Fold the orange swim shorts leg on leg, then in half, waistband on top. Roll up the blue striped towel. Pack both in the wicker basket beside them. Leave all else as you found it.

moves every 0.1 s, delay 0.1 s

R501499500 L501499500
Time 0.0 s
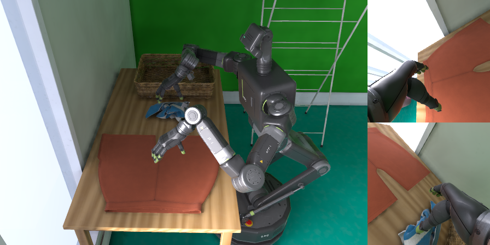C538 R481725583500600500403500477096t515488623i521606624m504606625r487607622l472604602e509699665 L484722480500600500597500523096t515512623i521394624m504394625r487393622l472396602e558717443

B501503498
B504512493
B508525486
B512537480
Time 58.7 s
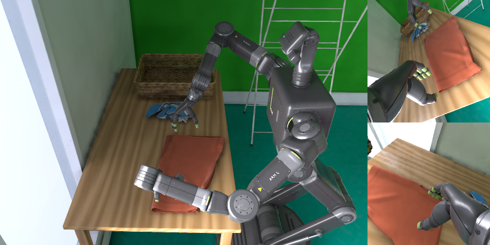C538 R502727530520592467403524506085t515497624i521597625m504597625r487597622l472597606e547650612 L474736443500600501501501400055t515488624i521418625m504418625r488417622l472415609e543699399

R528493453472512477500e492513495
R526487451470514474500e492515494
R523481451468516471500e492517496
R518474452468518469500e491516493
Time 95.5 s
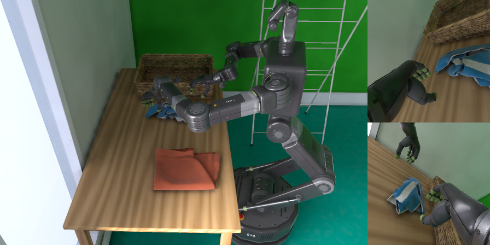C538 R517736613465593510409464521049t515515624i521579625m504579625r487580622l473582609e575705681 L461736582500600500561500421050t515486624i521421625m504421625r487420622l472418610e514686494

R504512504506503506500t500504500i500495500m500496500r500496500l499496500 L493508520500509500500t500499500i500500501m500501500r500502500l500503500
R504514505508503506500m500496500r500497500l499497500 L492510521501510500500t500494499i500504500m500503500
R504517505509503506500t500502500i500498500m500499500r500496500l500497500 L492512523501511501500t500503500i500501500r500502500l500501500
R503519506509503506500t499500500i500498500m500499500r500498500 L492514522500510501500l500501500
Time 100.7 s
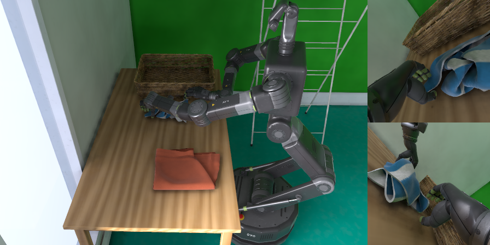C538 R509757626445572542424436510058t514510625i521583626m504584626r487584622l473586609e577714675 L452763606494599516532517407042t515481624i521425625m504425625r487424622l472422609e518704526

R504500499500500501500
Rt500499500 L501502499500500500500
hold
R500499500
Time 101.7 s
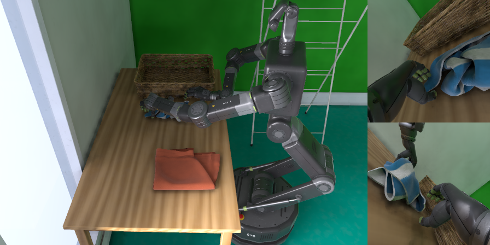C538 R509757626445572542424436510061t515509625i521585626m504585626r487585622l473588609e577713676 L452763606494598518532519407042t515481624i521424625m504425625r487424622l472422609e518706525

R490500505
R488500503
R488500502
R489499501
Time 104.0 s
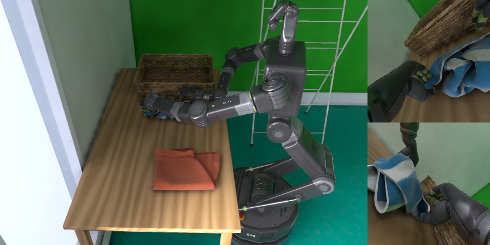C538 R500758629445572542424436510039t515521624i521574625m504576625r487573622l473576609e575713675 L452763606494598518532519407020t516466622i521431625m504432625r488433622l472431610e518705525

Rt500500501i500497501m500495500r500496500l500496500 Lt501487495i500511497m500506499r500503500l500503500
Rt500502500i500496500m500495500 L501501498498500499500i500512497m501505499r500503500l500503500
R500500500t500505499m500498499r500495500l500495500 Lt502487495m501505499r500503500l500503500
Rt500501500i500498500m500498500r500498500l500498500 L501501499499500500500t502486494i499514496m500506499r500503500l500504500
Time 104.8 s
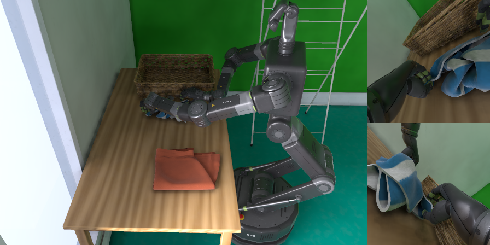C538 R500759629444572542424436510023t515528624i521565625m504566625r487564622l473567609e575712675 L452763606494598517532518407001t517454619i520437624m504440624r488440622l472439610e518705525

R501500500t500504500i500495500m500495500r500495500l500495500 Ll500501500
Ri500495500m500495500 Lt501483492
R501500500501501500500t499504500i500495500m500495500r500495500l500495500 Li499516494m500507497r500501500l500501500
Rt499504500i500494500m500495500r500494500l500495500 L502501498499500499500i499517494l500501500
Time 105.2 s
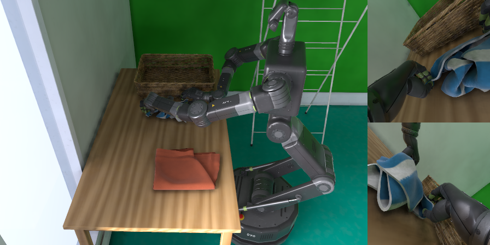C538 R500760629445572542424436510012t516532624i521558626m504559625r487558622l473561609e575713675 L452763606494598517532518407000t517454620i521438625m505440624r488443622l472440610e518705525

R500500499t500504500i500494500m500495500r500494500l500494500 Lt501482491m500508497r500501500
Rt500504500i500494500m500495500r500494500l500494500 Ll500501500
Rt500505500i500494499m500494500r500494500l500494500 Lr500501500
Rt500506500i500494498m500494500l500495500
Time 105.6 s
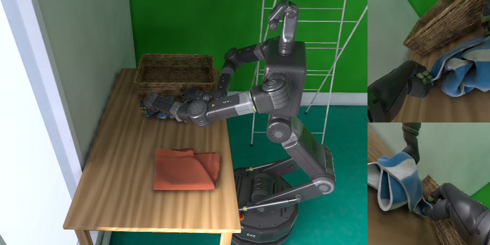C538 R500760629445572543424436510003t515535624i521553626m504554626r487552622l473555610e574713674 L452763606495598517532517407000t517454620i522438625m504441624r488444622l472441610e518705525

Rt500505499i499496499m500496499
Rt501518494i498489496m500494497 Li498518494l500501500
Rt503530488i497482493m501492495
Rt504537482i498478489m501490494 Lm500508497
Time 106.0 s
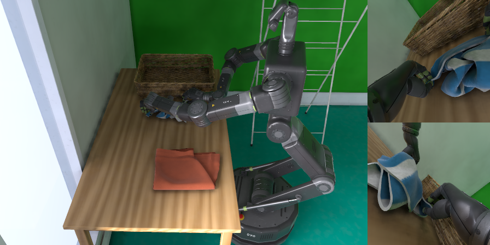C538 R500760629445572543424436510000t515536625i521551626m504550626r487547622l473549610e574713674 L452763606495598517532517407000t517454620i521438625m504441624r488444622l472442610e518705525

Ri497479490 Lt502481491r500501500
hold
L501502498499500500500m501508497
Li500519493r500501500l500501500
Lt502480490
hold
L501502499
Lm501509496
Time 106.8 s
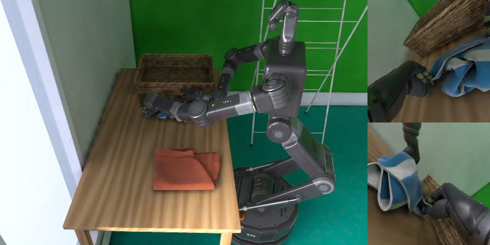C538 R500760629445572543424436510000t516538625i522550626m503548625r487547622l473549610e574713674 L452763606494598516532517407000t517454621i522438625m504442625r488446622l472444609e518705525

hold
L502501498
R502495499 L502498497
R503491498 L503495496e497495493
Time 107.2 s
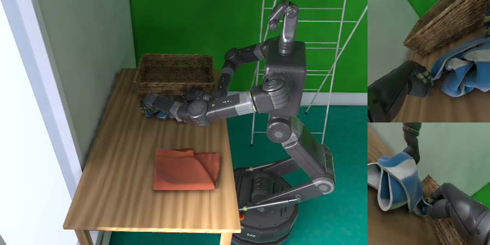C538 R500760629445572543424436510000t516538625i522550626m503548625r487547622l473549610e574713674 L452763606494598516532517407000t517454621i522438625m505442625r488446622l472444609e518705525

R503488497 L503491496
R502487496500500501500 L502488496500499500500
R502486496 L502486495r500501500l500501500
R502484495 L503484494500499500500
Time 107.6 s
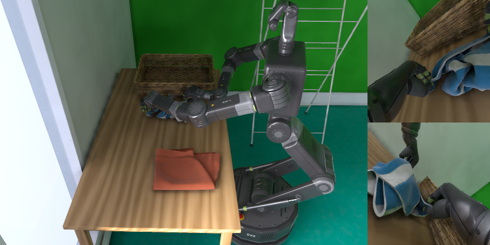C538 R501756628445572543424435510000t516538625i522550626m503548625r487547622l473549610e574712675 L453760605495599516532517407000t518454621i522438626m505442625r488446622l472444609e517703522

R503483494499500500500 L503483494500499500500
R503482494e495493501 L503482494500498500500
R503481494499499500500e494492501 L503480493500498500500i498520493
R502480492499499500500e495493501 L504478492500497500500
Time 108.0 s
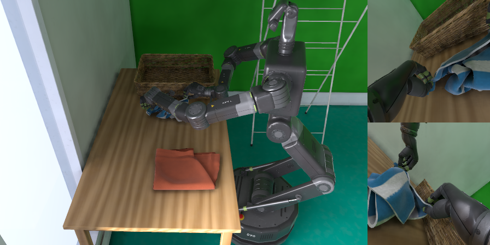C538 R502749626444572542425435511000t516538625i522550626m503548625r487547622l473549610e573710675 L454753602494599516535517408000t517454621i522438626m505442625r488447622l472445609e515700516

R502478492497499500500e497493501 L504476491500496500500
R502476491494498500500e498492503 L504475490500495500500t502479489m500509496
R502474490492497500500e499491505 L504473489500495500500
R502474490490496500500e500491506 L504473488500494500500
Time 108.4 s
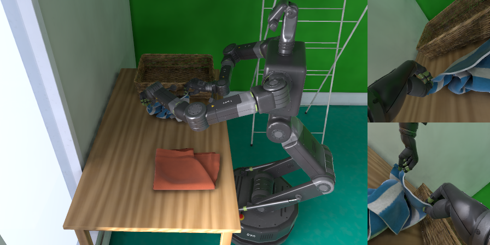C538 R502740622444574536424436513000t516538625i522550626m503548625r487547622l473549610e572707676 L455743598493599515540517410000t517454621i522438626m504443625r488447622l472445609e514696508

R501474491490496500500e501490507 L503472488500493500500r500501500l500501500
R501475492490496500500e502490507 L504474486500493499500
R500475493491495499500 L504473484501493500500
R498477494491495499500 L505475481501493500500
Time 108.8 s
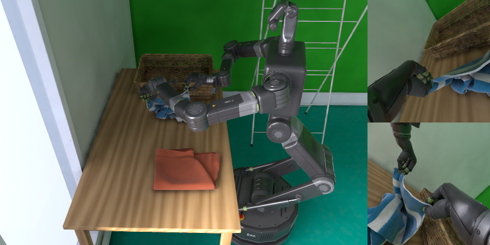C538 R502731618442578523423438517000t516538625i522550626m504548625r487547622l473549610e572703679 L456734594492599515548517414000t517454621i522438626m504443625r488447622l472445609e513690500

R496477494491495500500 L505475479501492500500
R494478495491495500500 L505476478501492499500
R492478496490494499500 L506476476502491499500
R491478496490494499500e502485509 L506476474502491499500e507488474
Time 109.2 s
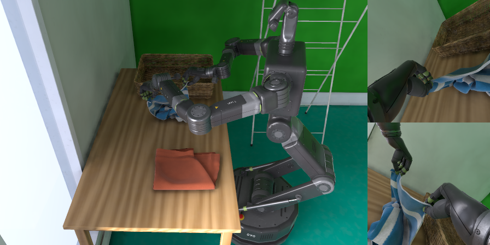C538 R500721615442581507421442519000t516538625i522550626m504548625r487547622l473549610e573699682 L458723584490598516558518421000t517454621i522438626m504443625r488448622l472446609e515686491

R490479497490494499500 L506477474503491500500i498520492e508488474
R489479496491494499500 L505477474503491500500
R487478497491494498500 L505477474503491500500
R487479496491494498500 L505478475503491500500t503479489
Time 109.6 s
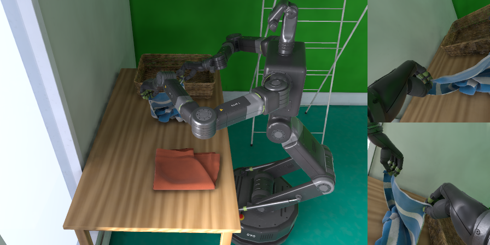C538 R495712613444582491418446520000t516538625i522550626m504548625r487547622l473549610e574693685 L459713573488598518568522430000t516454621i520438626m504443625r488448622l472446609e518681480

R487479497491494498500 L505478477503491500500
R487479497491494499500 L505478478503491500500
R487478497492494499500 L505477481503491500500
R488478496492495498500 L505478483502491500500
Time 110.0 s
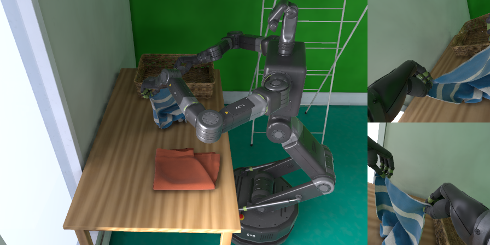C538 R489704611448582475415451519000t516538625i522550626m504547624r487547622l473549610e574690686 L461705564485597521577525441000t515454621i520438626m504442625r488448622l472446609e523678471

R488478496492495498500 L504477485502492500500
R487478496493495498500e495487498 L504477485503492500500
R486479496494496498500e494486498 L503478486503492500500
R486479496494496499500m501492496 L504479488502492501500
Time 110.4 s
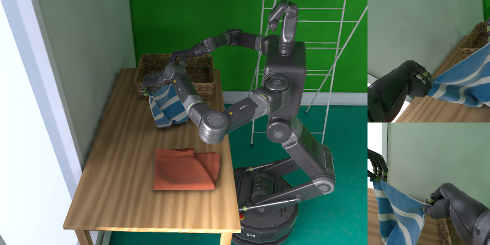C538 R484696609452580465412456518000t516538625i522550626m504547624r487547622l473549610e573685686 L462697558483596523583527451000t515454621i520438626m504442625r488448622l472446609e526676466

R486480496494496498500 L504480489502492501500
R486480497494496498500 L503480490502492501500
R486481497494496499500 L502481491502492501500
R486482497495497499500 L503482492502493501500
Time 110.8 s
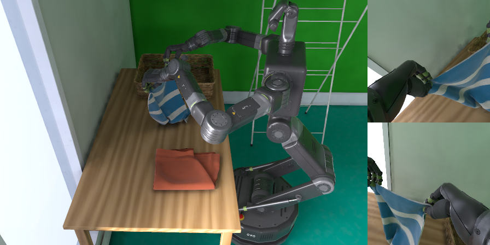C538 R477687606457578454410460516000t516538625i522550626m503546624r487547622l473549610e569680684 L463688552479595524588529463000t515454621i520439626m504442625r488448622l472446609e528673464

R487483498496497499500 L504483493502494501500
R488483497496497499500 L503484493502494501500
R489485498496498499500 L503485494502494501500
R490486498496498499500 L503486495502494501500
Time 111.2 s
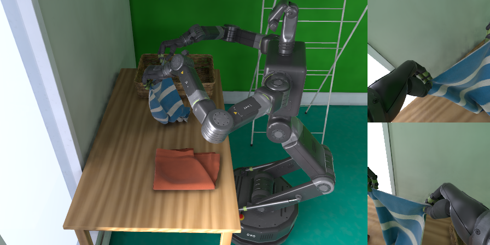C538 R471681605461576448408463515000t516538625i522550626m503546624r487547622l473549610e566677682 L463681549475594525591532472000t515454621i520439626m504442625r488448622l472446609e529671462

R491488498497498499500 L502488495501495501500
R492489499497498499500 L502489496501496501500
R495492499 L502492498
L502496500500499500500
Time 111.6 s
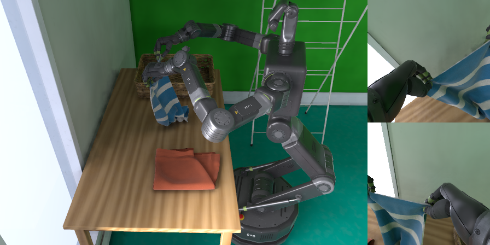C538 R467676604464574443407465513000t516538625i522550626m503546624r487547622l473549610e563675679 L464677547472593525592533479000t515454621i520439626m504442625r488448622l472446609e529670462

hold
hold
hold
hold
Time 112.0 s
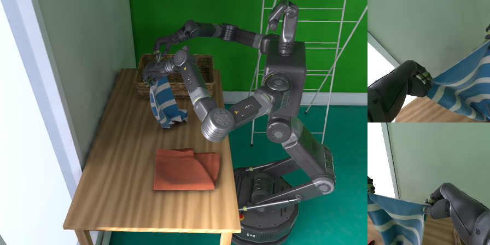C538 R467676603464574443407465514000t516538625i522550626m503546624r487547622l473549610e563675678 L464676547472593525592533479000t515454621i520439626m504442625r488448622l472446609e529669462

R502499502
R502500503
Re502497502
R502499501
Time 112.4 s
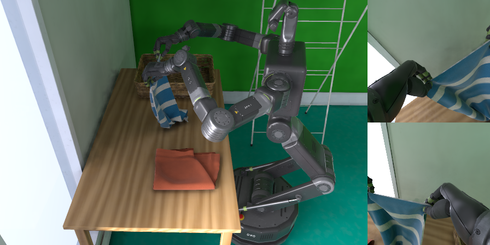C538 R467676604464574443407465514000t516538625i522550626m503546624r487547622l473549610e563675679 L464676547472593525592533479000t515454621i520439626m504442625r488448622l472446609e529669462

L501498501
hold
hold
hold
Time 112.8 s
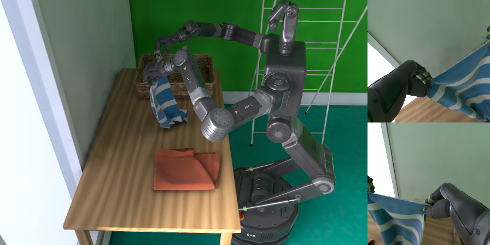C538 R467676604464574443407465514000t516538625i522550626m503546624r487547622l473549610e564674679 L464676547472593525592533479000t515454621i520439626m504442625r488448622l472446609e529669462

hold
hold
hold
hold
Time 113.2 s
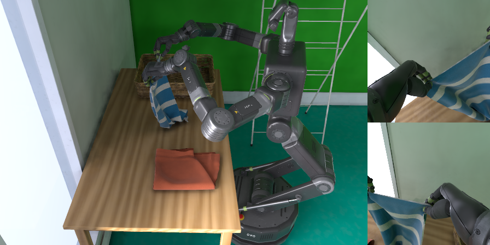C538 R467676604464574443407465514000t516538625i522550626m503546624r487547622l473549610e564674679 L464676547472593525592533479000t515454621i520439626m504442625r488448622l472446609e529669462

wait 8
R501498500
R500492500500501501500 L501492500501499502500
R499485501500502502500 L500485500501498504500
R498479501500502503500 L499479500501498505500e499491502
R496475501499502504500 L498475501501498505500
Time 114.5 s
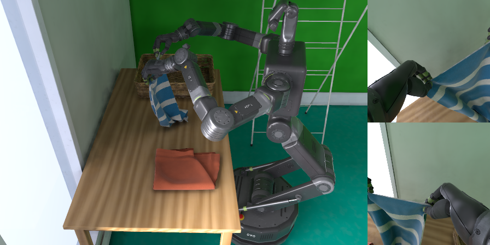C538 R467673604462573444408464515000t516538625i522550626m503546624r487547622l473549610e563673679 L463674547470592525591536481000t515454621i520439626m504442625r488448622l472446609e529669462

R494472501499503505500 L496472500502497506500
R493471501499504505500 L494471500502497507500
R491469500500504505500 L492469500502497507500
R489468501500503505500 L491467500502497508500
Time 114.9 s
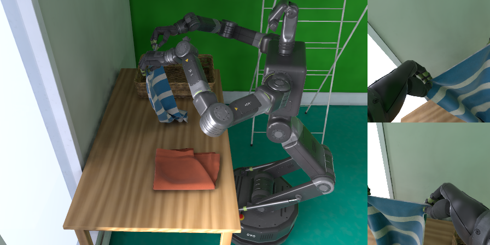C538 R463661604455570445411458519000t516538625i522550626m503546624r487547622l473549610e561669676 L460662547460588526588544485000t515454621i520439626m504442625r488448622l472446609e528665464

R488467500499503505500e492484489 L490467501502496508500
R487468501499504505500e492483488 L489468501501496508500
R485469501499504505500 L487468501501497508500
R484470501499503505500 L486469501502497508500e495489510
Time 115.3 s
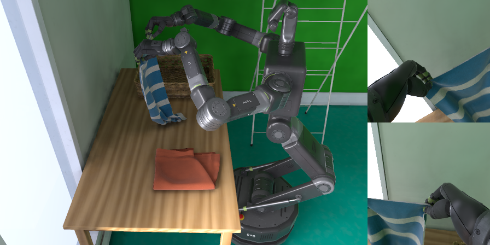C538 R457648604448567447415452524000t516538625i522550626m503546624r487547622l473549610e558663672 L455648547450582526584554491000t515454621i520438626m504442625r488448622l472446609e525662468

R483472501500503504500 L485472501502497507500
R482474501500503504500 L484474501501498506500
R483479501499502503500 L484478501501498506500
R484480501499502503500 L485480500501498505500
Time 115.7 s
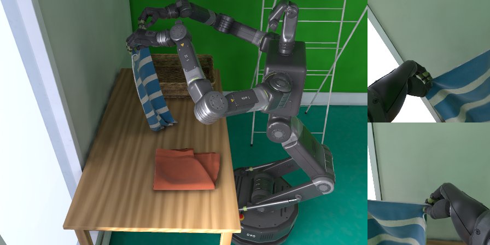C538 R450638604443564449419448527000t516538625i522550626m503546624r487547622l473549610e554657665 L448638547442578526579561494000t515453621i520438626m504442625r488448622l472446609e523658472

R487483501500502503500 L487483501501498505500
R490486501500502503500 L490486501501499504500
R495491501 L496491501
L500495501
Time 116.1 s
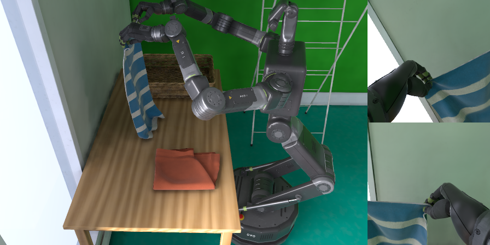C538 R443631604439561450421446529000t516538625i522550626m503546624r487547622l473549610e551654659 L441631547437573526575566497000t515453621i520438626m504442626r488448622l472446609e521656476

hold
hold
hold
hold
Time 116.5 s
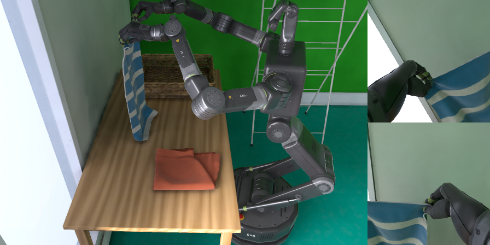C538 R442631604439561450422445529000t516538625i522550626m503546624r487547622l473549610e551653658 L441631547437573526575566497000t515453621i520438626m504442626r488448622l472446609e521656476

hold
hold
hold
hold
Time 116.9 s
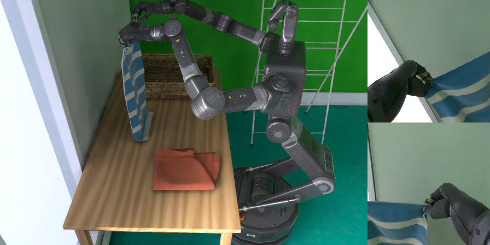C538 R442631604439561450422445529000t516538625i522550626m503546624r487547622l473549610e551653658 L441631547437573526575566497000t515453621i520438626m504442626r488448622l472446609e521656476

hold
hold
hold
hold
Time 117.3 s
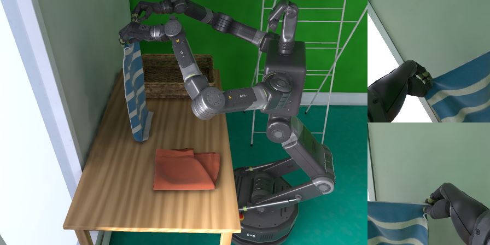C538 R442631604439561450422445529000t516538625i522550626m503546624r487547622l473549610e551653658 L441631547437573526575566497000t515453621i520438626m504442626r488448622l472446609e521656476

hold
hold
hold
hold
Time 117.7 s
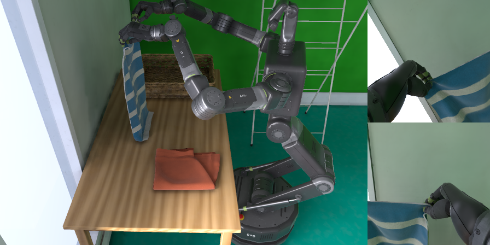C538 R442631604439561450422445529000t516538625i522550626m503546624r487547622l473549610e551653658 L441631547437573526575566497000t515453621i520438626m504442626r488448622l472446609e521656476

hold
hold
hold
hold
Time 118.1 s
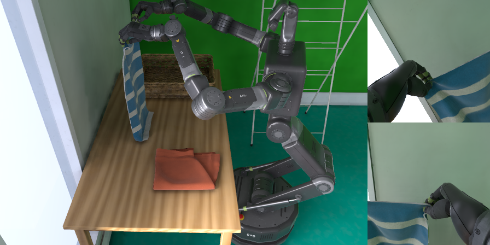C538 R442631604439561450422445529000t516538625i522550626m503546624r487547622l473549610e551653658 L441631547437573526575566497000t515453621i520438626m504442626r488448622l472446609e521656476

hold
hold
hold
hold
R497495501500501502500 L497495501500499502500
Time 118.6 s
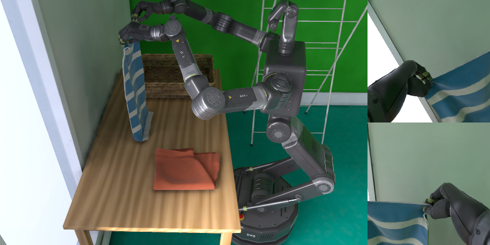C538 R442631604439561450422445529000t516538625i522550626m503546624r487547622l473549610e551653658 L441631547437573526575566497000t515453621i520438626m504442626r488448622l472446609e521656476

R492492500499502504500 L492492500501499505500
R487489499499503505500 L488489500501499507500
R484487500499505506500 L485487500501499508500
R483484500499506508500 L483485500502498509500
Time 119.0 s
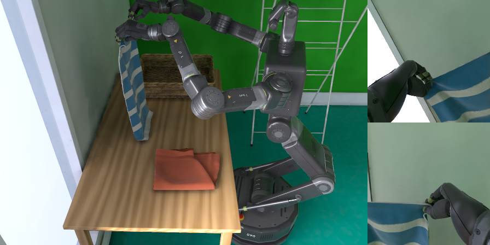C538 R438628604434557451425442532000t516538625i522550626m502546624r487547622l473549610e549653655 L437628547432568526570571499000t515453620i520438626m504442626r488448622l472446609e520657477

R482483500499506509500 L481484500502498510500e495500508
R481483499499506509500 L480483500502498510500e496499509
R480483499499506509500 L481483501502498510500e495499511
R481485499498506508500 L482484500502498510500
